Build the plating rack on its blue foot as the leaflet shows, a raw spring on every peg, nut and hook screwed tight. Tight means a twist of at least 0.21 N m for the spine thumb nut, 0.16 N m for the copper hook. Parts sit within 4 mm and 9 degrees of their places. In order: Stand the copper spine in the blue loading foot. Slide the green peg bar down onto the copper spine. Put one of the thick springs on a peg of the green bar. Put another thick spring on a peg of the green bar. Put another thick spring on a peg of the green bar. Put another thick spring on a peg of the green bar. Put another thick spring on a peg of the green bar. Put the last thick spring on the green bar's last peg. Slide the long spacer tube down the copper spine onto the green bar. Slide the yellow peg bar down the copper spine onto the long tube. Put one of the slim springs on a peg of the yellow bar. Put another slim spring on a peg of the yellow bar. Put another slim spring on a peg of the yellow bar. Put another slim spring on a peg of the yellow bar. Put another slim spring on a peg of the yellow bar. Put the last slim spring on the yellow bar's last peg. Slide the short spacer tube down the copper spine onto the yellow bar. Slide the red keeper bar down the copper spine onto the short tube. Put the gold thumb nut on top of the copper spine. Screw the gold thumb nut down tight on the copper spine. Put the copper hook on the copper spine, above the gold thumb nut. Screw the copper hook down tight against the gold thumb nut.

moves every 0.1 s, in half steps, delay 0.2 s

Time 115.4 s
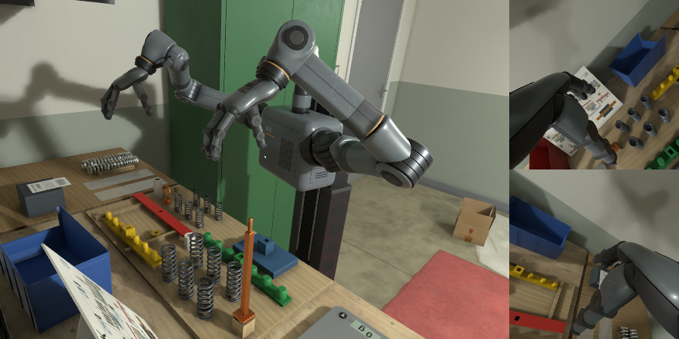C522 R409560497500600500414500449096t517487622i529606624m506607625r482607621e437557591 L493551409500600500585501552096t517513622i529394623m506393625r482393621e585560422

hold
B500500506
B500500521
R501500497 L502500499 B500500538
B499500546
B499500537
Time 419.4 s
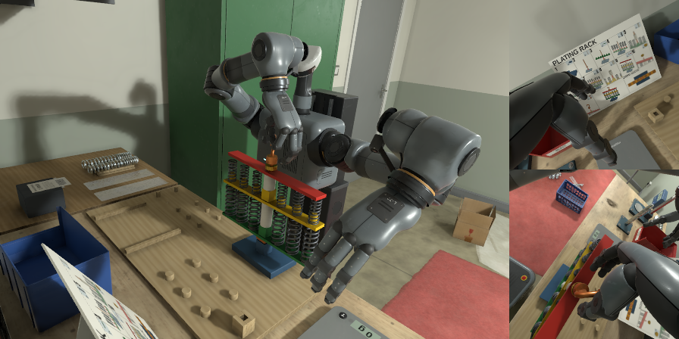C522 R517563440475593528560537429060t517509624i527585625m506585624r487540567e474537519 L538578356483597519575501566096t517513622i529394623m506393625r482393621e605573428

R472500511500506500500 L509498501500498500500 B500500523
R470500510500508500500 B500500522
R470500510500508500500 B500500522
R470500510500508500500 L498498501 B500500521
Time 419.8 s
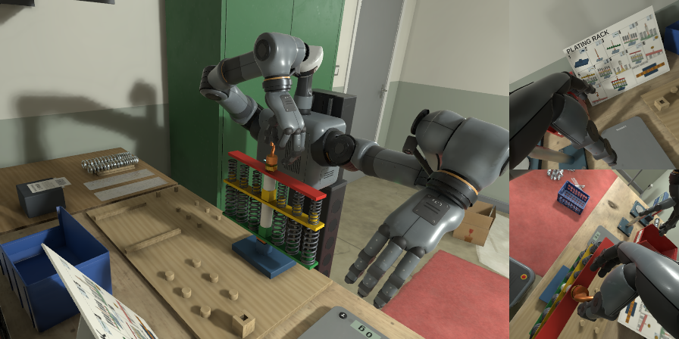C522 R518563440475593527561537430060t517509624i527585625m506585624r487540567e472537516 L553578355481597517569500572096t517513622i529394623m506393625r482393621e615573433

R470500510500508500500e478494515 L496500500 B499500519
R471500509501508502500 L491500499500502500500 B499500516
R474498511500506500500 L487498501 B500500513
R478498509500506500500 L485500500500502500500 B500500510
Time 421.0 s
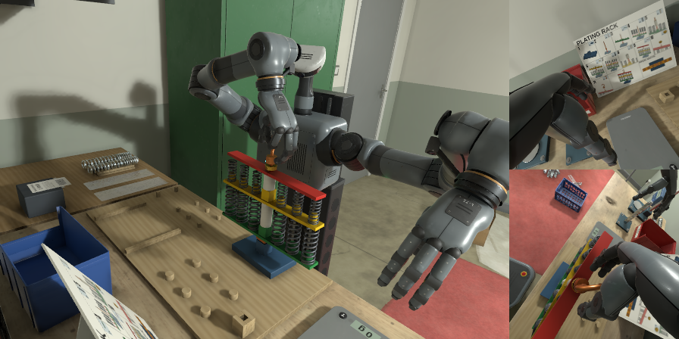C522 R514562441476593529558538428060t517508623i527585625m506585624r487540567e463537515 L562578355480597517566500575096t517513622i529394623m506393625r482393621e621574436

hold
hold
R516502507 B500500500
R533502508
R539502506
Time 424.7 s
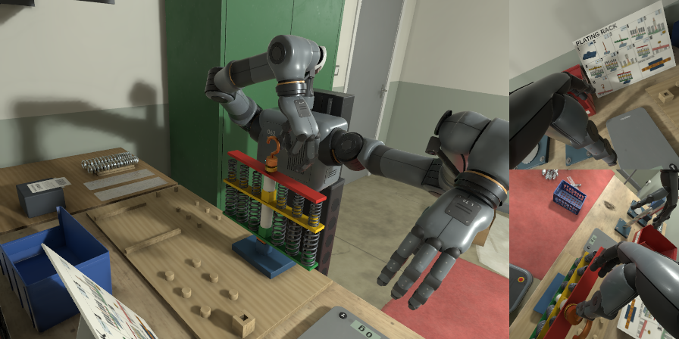C522 R524563432476593529558538428059t520509624i527585625m506585624r487540567e477537508 L562578356480597517566501575096t517513622i529394623m506393625r482393621e621574436

R466502512t495499499
R470502523t495497500
R479500528t497496500
R489498520t498495500
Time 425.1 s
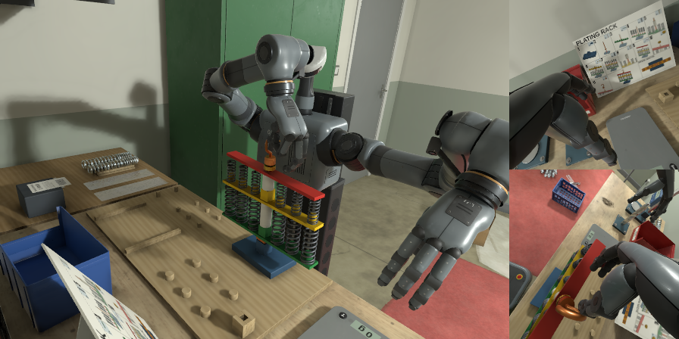C522 R517563432476593529558538428055t517514623i527585625m506585624r487540567e473538509 L563578355480597517566500575096t517513622i529394623m506393625r482393621e621574436

Rt500494500
Rt501493500
Rt501496500
R501502502t502499500
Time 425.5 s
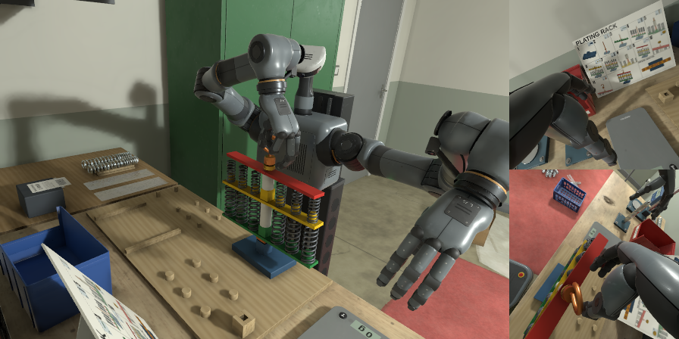C522 R514563436476593529558538428058t514510623i527585625m506585624r487540567e468538511 L562578355480597517566500575096t517513622i529394623m506393625r482393621e621574436

R501502513
R504500526t502500500
R513500531t503500500
R520500528t503500501
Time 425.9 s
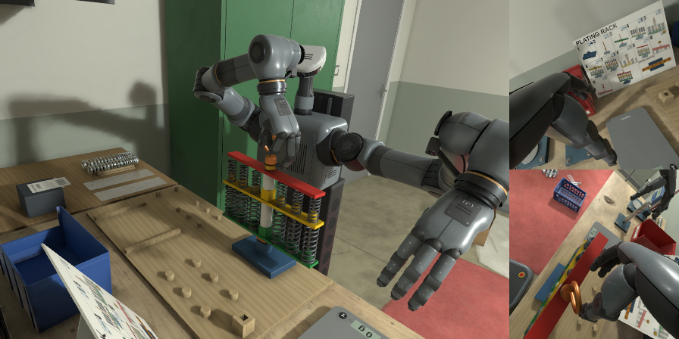C522 R515564437476593529558538428060t515508623i527585625m506585624r487540567e467538512 L562578355480597517566500575096t517513622i529394623m506393625r482393621e621574436

R527500519
R532500511t503500501
R537500500
R537500491e526492489
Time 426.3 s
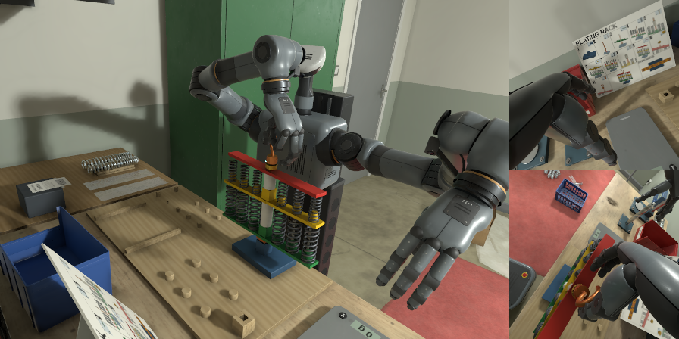C522 R518564442476593529558538428061t515507624i527585625m506585624r487540567e464537514 L562578355481597517566500575096t517513622i529394623m506393625r482393621e621574436

R529500482t502503500e530492488
R520500475
R509500468
R501500465t499504499
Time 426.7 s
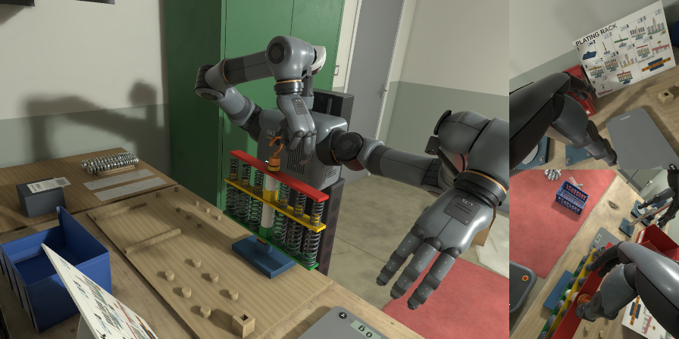C522 R525564441476593529558538428062t518506624i527585625m506585624r487540567e470536512 L562578356480597517566500575096t517513622i529394623m506393625r482393621e621574436

R491500467
R482500473t497504499
R473500481
R468500489t496502500
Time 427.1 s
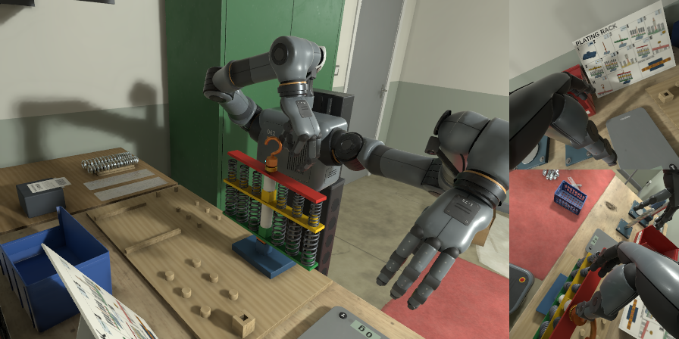C522 R526564434476593529558538428060t520508623i527585625m506585624r487540567e476537508 L562578356480597517566500575096t517513622i529394623m506393625r482393621e621574436

R464500497t496500500
R464502506
R468502517t495498500
R475500528t497497500
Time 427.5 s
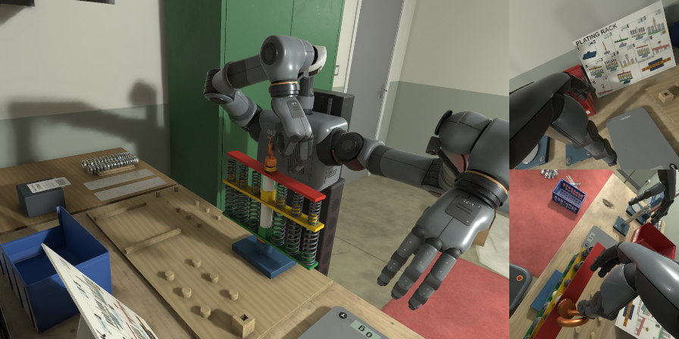C522 R520564431476593529558538428056t519512623i527585625m506585624r487540567e475538508 L563578355480597517566500575096t517513622i529394623m506393625r482393621e621574436

R486500534t497495500e466494522
R497500536t499494501e470492523
R510500535t501494501e479494517
R518500529t502495500
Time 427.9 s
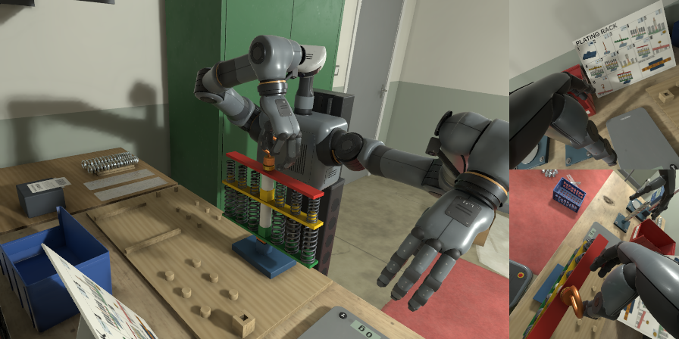C522 R515564436476593529558538428056t514512623i527585625m506585624r487540567e467538512 L562578355480597517566500575096t517513622i529394623m506393625r482393621e621574436

R526500522t503497500
R531498513t504498500
R536498505
R537500496t504502500
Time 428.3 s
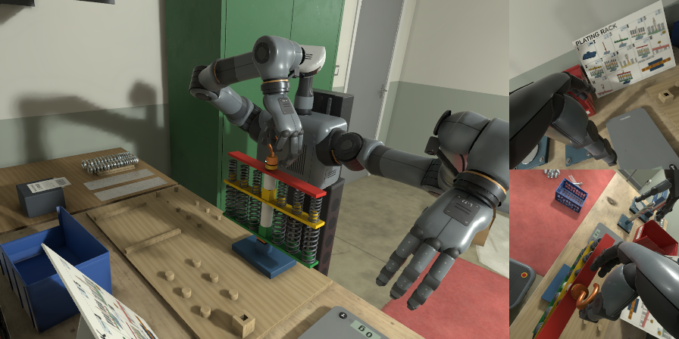C522 R518564442476593529558538428063t513506623i527585625m506585624r487540567e464537514 L562578355481597517566500575096t517513622i529394623m506393625r482393621e621574436

R530500483t503503500
R522500474t503505500
R513500469t501506500
R504500466t500506500
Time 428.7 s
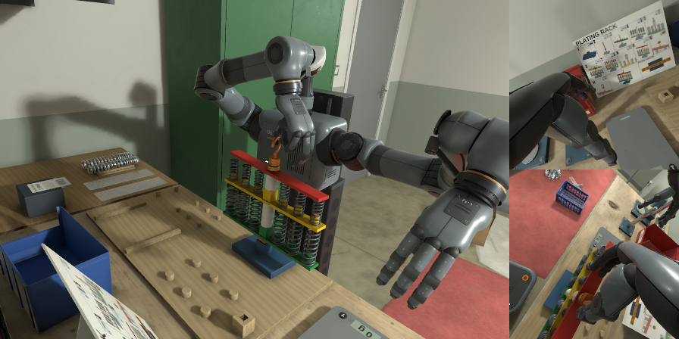C522 R524564442476593529558538428065t517504623i527585625m506585624r487540567e469537512 L562578356480597517566500575096t517513622i529394623m506393625r482393621e621574436

R493500468t499506500
R484502472
R476502477t498505500
R470500484
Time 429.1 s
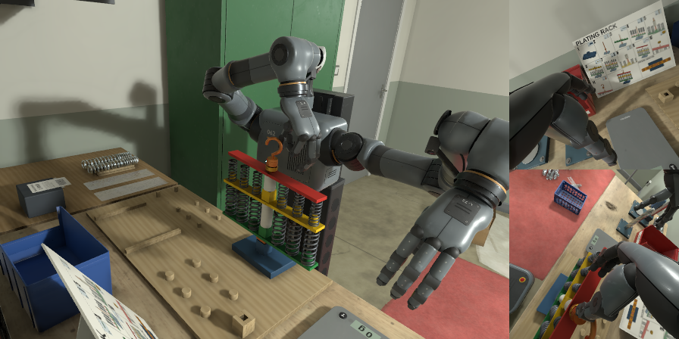C522 R526564435476593529558538428061t519507623i527585625m506585624r487540567e475538508 L562578356480597517566500575096t517513622i529394623m506393625r482393621e621574436

R465500495t497503500e486498508
R465502504t496500500
R474502506t495499500
R486500503t495497500
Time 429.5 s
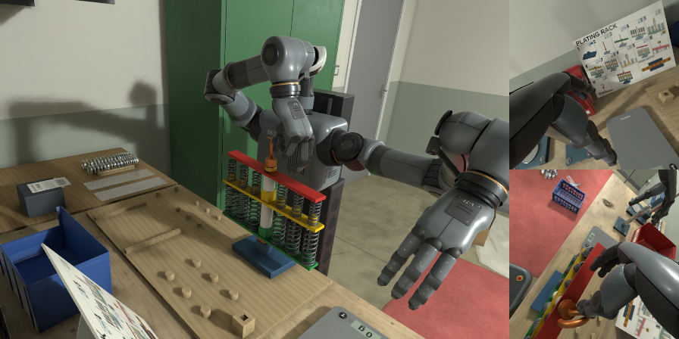C522 R520564431476593529558538428056t520512623i527585625m506585624r487540567e475538508 L563578355480597517566500575096t517513622i529394623m506393625r482393621e621574436

R502498495t497496500
R512498487499498498500t498495500
R507498501494490491500t500496500
R496498523488482486500t502498500
